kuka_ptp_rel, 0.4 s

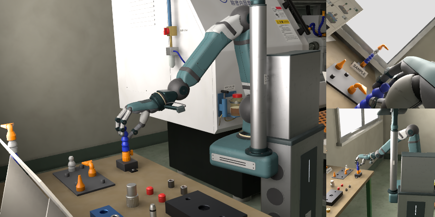R joints -70 2 134 -23 -1, 226 495 115, 19 47 -86, 28 82 50, 13, tips 16 37 123, 24 65 126, 3 64 126. Torso joints 492. Base. Camera -684 1230 415, 70 -69 -19, -71 -70 -5

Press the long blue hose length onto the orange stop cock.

PTP_REL {A1 -0.03, A2 -2.37, A3 -0.75, A4 2.99, A5 0.00}
GRIP(0.0)
